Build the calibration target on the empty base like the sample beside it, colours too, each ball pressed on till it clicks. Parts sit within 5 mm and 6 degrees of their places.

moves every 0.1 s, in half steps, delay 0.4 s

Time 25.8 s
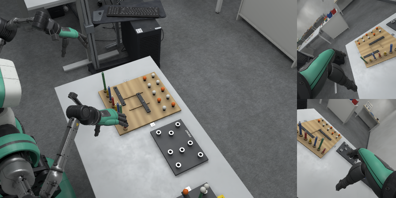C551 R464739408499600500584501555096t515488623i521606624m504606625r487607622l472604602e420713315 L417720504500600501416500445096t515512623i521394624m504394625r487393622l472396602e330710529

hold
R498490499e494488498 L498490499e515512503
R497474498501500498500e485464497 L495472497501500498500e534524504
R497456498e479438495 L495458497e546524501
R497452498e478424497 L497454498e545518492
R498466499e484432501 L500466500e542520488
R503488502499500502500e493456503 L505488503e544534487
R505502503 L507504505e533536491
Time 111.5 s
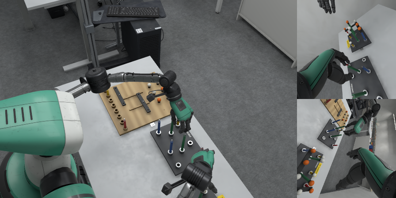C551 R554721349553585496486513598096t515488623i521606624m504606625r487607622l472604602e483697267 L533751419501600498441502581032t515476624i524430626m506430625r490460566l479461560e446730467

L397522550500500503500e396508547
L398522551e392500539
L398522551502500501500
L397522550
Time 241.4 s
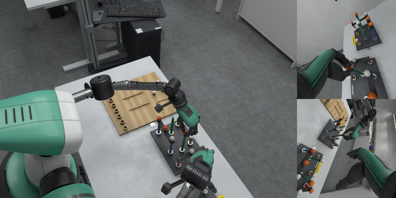C551 R553721350553585496486513598096t515488623i521606624m504606625r487607622l472604602e483698267 L544755414501600500428500570009t514464624i523442625m506440625r490459560l479460554e453734457

Lt504476491m500511495r500499499
hold
hold
L503518502t503479492i498510496m500510496
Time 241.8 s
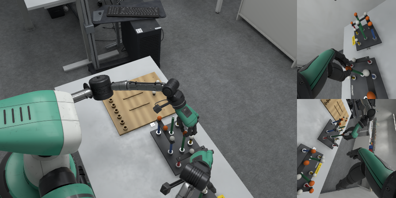C551 R553721349553585496486513598096t515488623i521606624m504606625r487607622l472604602e483698267 L543756414502600500428502570009t514465624i523442625m505440625r490458557l478459552e452735458

L506502502t501491498i499504499m500504499
L507500500t500501500i500499500m500499500
Lt500501500i500499500
L498502499t500502500i500498500m500498500
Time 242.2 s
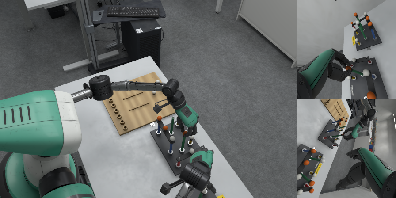C551 R553721349553585496486513598096t515488623i521606624m504606625r487607622l472604602e483698267 L543756414502600500428502570009t514465624i523442625m505440625r490457556l478458551e452735458

L497498500t500502500i500498500m500498500
L500478500t501505500i500495500m500495500r500500501
L499456504t501511500i500488500m500489500r500501502l500500503
L492440521t501511500i500488500m501490500r500502506l500501503
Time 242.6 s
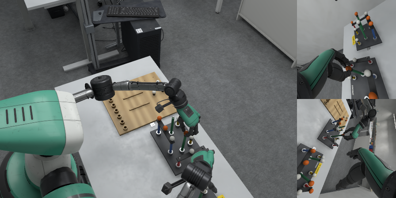C551 R554721350553585496486513598096t515488623i521606624m504606625r487607622l472604602e483698267 L544756414500600500428500570011t513466624i523441625m505439625r490457556l478458551e453734457

L483442545500498500500t501508500r500501504l501502506
L474466575500496500500l500501503e471486541
L467494596500494500500r500500502l500500503e458502556
L463512608500494500500l500500502e451514559
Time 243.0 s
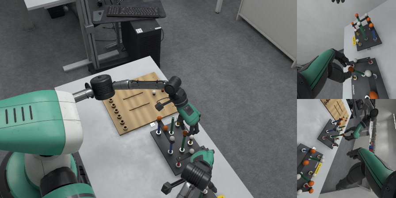C551 R554721350553585496486513598096t515488623i521606624m504606625r487607622l472604602e483698267 L544752414500600500428500570023t514472624i523435625m505433625r490458557l478458552e453732457

L463514608500494500500r500500502e452516552
L464512607500494500500r500500502e453512545
L463512606500494503500l501500501
L463512606500494503500r500500502
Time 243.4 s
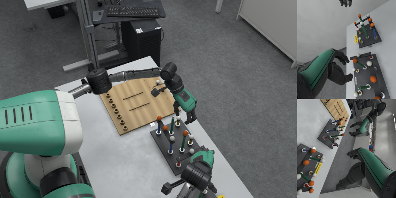C551 R553721349553585496486513598096t515488623i521606624m504606625r487607622l472604602e483698267 L539744427501600501427500568038t515480624i523427625m506427625r490459561l478460557e449729464

L464514607500494500500l500501501
L464514607500494500500r500501501l500501501
L461512607500494500500r500501501
L463512606500494500500
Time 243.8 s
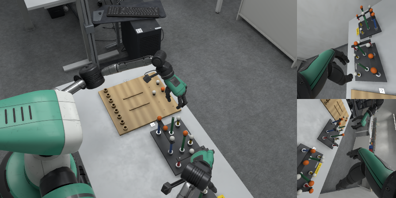C551 R553721350553585496486513598096t515488623i521606624m504606625r487607622l472604602e483697267 L531747449501600500424500565038t515480624i523427625m506427625r490459564l478460558e439732473

L464512607502494501500e470492518
L464514607502494501500
L464520604502494501500
L467542592500494500500
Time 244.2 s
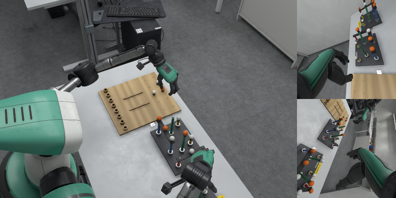C551 R553721350553585496486513598096t515488623i521606624m504606625r487607622l472604602e483697267 L524750471501600500421500561038t515480624i523427625m506427625r490460566l479461560e431734479

L472566578
L482590553
L489604529
L495610511
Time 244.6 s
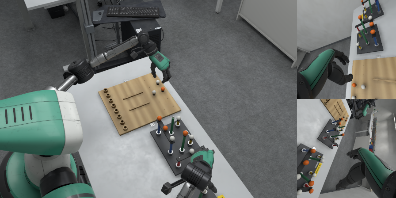C551 R553721350553585496486513598096t515488623i521606624m504606625r487607622l472604602e483698267 L517752489501600500419500559038t515480624i523427625m506427625r490460566l479461560e425733482

L498604503e487538498
L500584500e491528499
L498560499e494520498
L498532499
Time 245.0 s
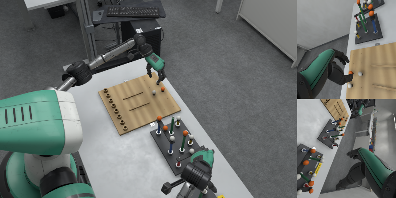C551 R553721350553585496486513598096t515488623i521606624m504606625r487607622l472604602e483698267 L513769504500600500418500557038t515480624i523427625m506427625r490460566l479461560e423739483

hold
hold
hold
hold
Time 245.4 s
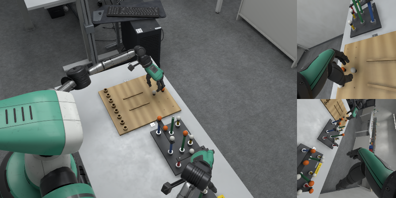C551 R553721350553585496486513598096t515488623i521606624m504606625r487607622l472604602e483698267 L512786504500600500418500557038t515480624i523427625m506427625r490460566l479461560e421746483

L501512498t500496500i500504500m500505500
L501522498
L501530498t500496500i500504500
L500526500t500496500i500504500m500505500
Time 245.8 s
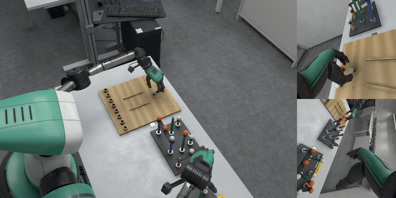C551 R553721350553585496486513598096t515488623i521606624m504606625r487607622l472604602e483698267 L512788504500600500418500557038t515480624i523427625m506427625r490460566l479461560e421746482

Li500504500
L500504500t500497500i500504500m500505500
Lt500496500i500504500m500505500
Li500504500m500505500
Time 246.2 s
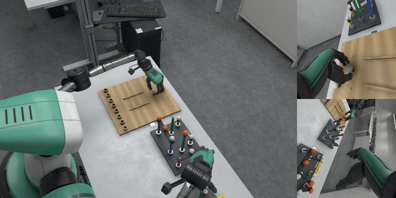C551 R553721350553585496486513598096t515488623i521606624m504606625r487607622l472604602e483698267 L513793504500600500418500557030t515476624i523431625m506432625r490460566l479461560e421747482

L498500499t500496500i500504500m500505500
Lt500496500i500504500m500505500
Lt500501500i500504500m500501500
Lt500499500i500501500m500501500
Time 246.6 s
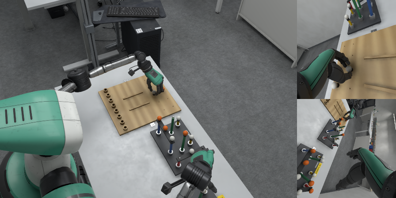C551 R553721350553585496486513598096t515488623i521606624m504606625r487607622l472604602e483698267 L513794504500600500418500557020t515472624i523436625m506438625r490460566l479461560e421748481

Lt500494498i500501499m500503498r500500499l500500499
Lt501489497i499503499m500505498r500500497l501500497
L500496500t501491498i499503499m500504498
L500486500r500500497l501499497
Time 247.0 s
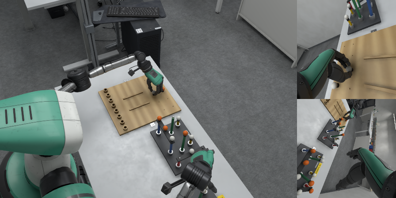C551 R553721350553585496486513598096t515488623i521606624m504606625r487607622l472604602e483698267 L512794504501600500418500557016t515471625i524439626m506441626r490460566l479461560e421748482

L500466500i500504499r500500497l501500497
L501442498
L504418488t500493498r500500497l500500498
L507404473
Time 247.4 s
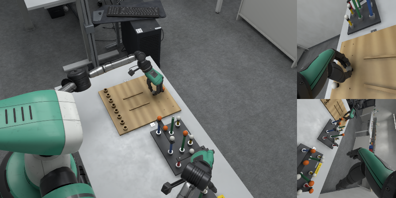C551 R553721350553585496486513598096t515488623i521606624m504606625r487607622l472604602e483698267 L512794504500600500418500557014t516469624i523439625m506441625r491460563l479461557e421748482

L517414444i499503499r499499497l500499498
L525434415499498502500e503482502
L530450399
L531452397500500500500r500499499l500499499
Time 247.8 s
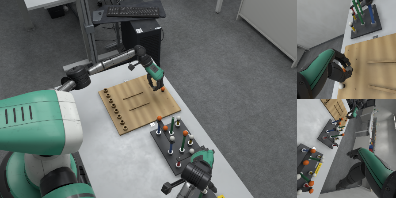C551 R553721350553585496486513598096t515488623i521606624m504606625r487607622l472604602e483698267 L513784503501600500418500557014t516469624i524440625m506441625r491460560l479461555e421745483

L532454395
L532454395
L529452396r500499499l500499499
L529454396e536482484
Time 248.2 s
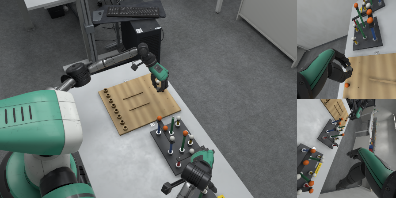C551 R553721350553585496486513598096t515488623i521606624m504606625r487607622l472604602e483697267 L518768486500600500417500556014t516469624i524440625m506441625r490459558l479460553e421741483

L529452396e541476480
L531454397
L530454399
L528460405
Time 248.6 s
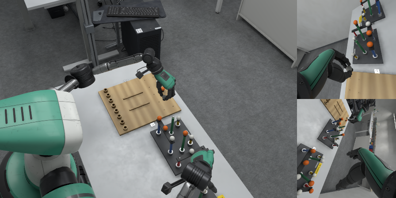C551 R553721350553585496486513598096t515488623i521606624m504606625r487607622l472604602e483697267 L523760468500600501417499556014t516469624i524440625m506441625r490459557l478459552e427740481

L517488434
L509520467
L503526492
hold
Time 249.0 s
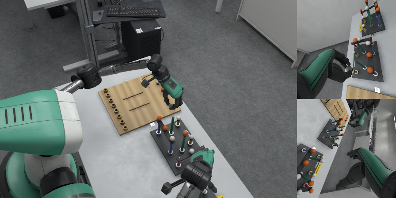C551 R553721350553585496486513598096t515488623i521606624m504606625r487607622l472604602e483697267 L530750444500600501417499556014t516469624i524440625m506441625r490458556l478458551e436735476

hold
hold
hold
L498508499
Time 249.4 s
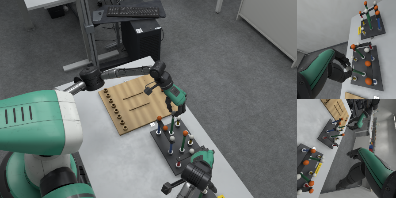C551 R553721350553585496486513598096t515488623i521606624m504606625r487607622l472604602e483698267 L532752438500600501417499556014t516469624i524440625m506441625r490458556l478458551e439736472

L497518498
L498522499
L500520500
L500512500
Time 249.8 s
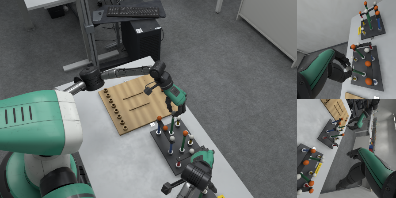C551 R553721350553585496486513598096t515488623i521606624m504606625r487607622l472604602e483698267 L532752438500600501417500556014t516469624i524440625m506441625r490458556l478458551e439736473

hold
Lt499492498r499499500
hold
hold
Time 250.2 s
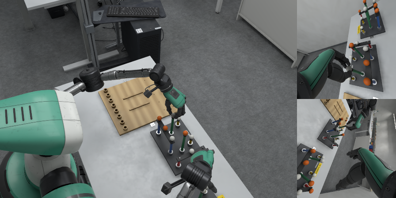C551 R553721350553585496486513598096t515488623i521606624m504606625r487607622l472604602e483698267 L532756437500600501417500556014t516469624i524440625m506441625r490458556l478458551e439738473

Lt500497499i500501499m500502499
L500498500t501500500i500499500m500501500r501500500
L500496500t500501500m500499500
L500494500t500501500i500498500m500498500
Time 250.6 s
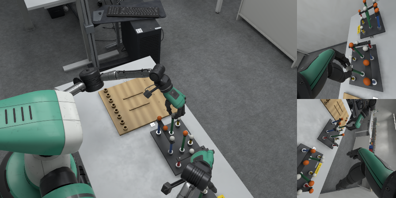C551 R553721350553585496486513598096t515488623i521606624m504606625r487607622l472604602e483698267 L532756437500600501417500556014t515469624i524440625m506441625r490457556l478458551e438738473

Lt500502500i500498500m500497500
Lt500503500i500497500m500497500
Lt500502500i500496500m500495500r499501502l500500502
Lr500503504l500501503
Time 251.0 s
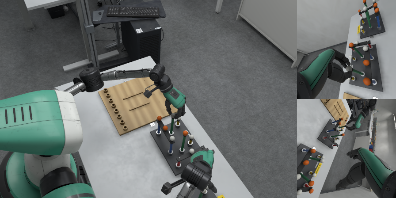C551 R553721350553585496486513598096t515488623i521606624m504606625r487607622l472604602e483698267 L532756437500600501417500556016t516471624i524439625m507440625r490457557l478458551e439738473

Lm500497500r500502506l500501503
Lt500494500i500504500m500505500r500501508l501502507
Lt500495500i500504500m500505500l501502506
Lt500495500i500504500m500505500
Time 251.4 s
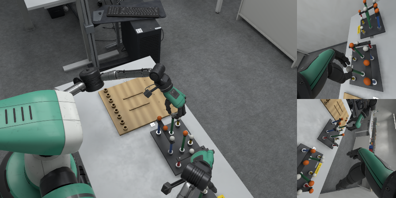C551 R553721350553585496486513598096t515488623i521606624m504606625r487607622l472604602e483698267 L532755437500600501417500556022t515473624i524436625m507437625r490458557l478458552e439738473

Lt500496500i500504500m500505500
Lt500499500i500504500m500503500
Lt499501500i500504500m500500499
Li500505500m500499499
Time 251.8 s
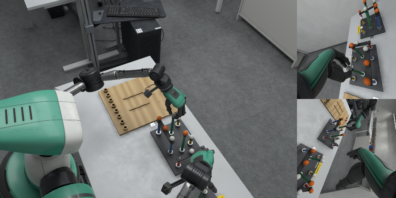C551 R553721350553585496486513598096t515488623i521606624m504606625r487607622l472604602e483698267 L532755437500600501417500556016t515469624i524438625m507439625r490460566l479461559e439738473

Li500505500
Lt501493498i499501499m500503499r500500499
Lt502484496i499503498m499507498r500500497l500500498
Lt502483495i499504498m499507498l501500497
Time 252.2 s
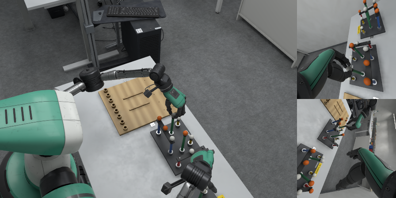C551 R553721350553585496486513598096t515488623i521606624m504606625r487607622l472604602e483698267 L532755437500600501417500556014t515469625i524442625m507440625r490460566l479461560e439738473

Lt502484495i499507497m499507497r500500497
Lt502484495i498509497m500509496r500500497l501499497
Lr500500497
Lm500510496r500500497l500500498
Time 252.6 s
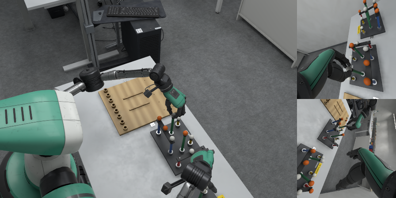C551 R553721350553585496486513598096t515488623i521606624m504606625r487607622l472604602e483698267 L532755437500600501417500556011t515467624i524442625m506440625r490460565l479461559e439738473

Lr500500497l500500498
L499504502
L499510502m499510495r500499497l500499498
L497516500t502482494l500499498
